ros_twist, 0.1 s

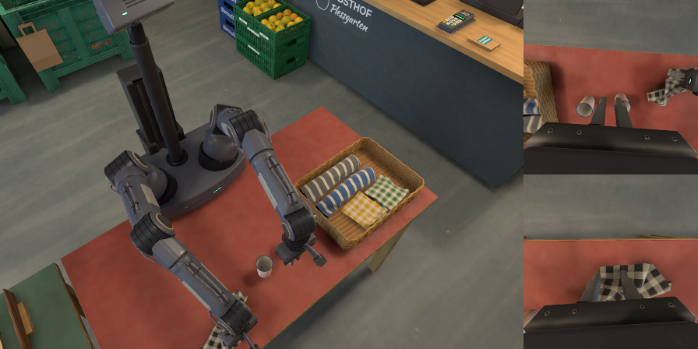R 666 -164 35, -1 0 -100, 10 -99 0, 36. L 620 77 211, 0 1 -100, 0 -100 -1, 16. Base. Camera 907 -241 1216, -48 34 -80, 59 81 -1

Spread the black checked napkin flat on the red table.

right_twist: {linear: {x: -0.003, y: 0.002, z: -0.003}, angular: {x: 0.00, y: 0.00, z: 0.00}}
right_gripper: {position: 0.036}
left_twist: {linear: {x: 0.000, y: 0.000, z: 0.000}, angular: {x: 0.00, y: 0.00, z: 0.00}}
left_gripper: {position: 0.016}
cmd_vel: {linear: {x: 0.000, y: 0.000}, angular: {z: 0.00}}
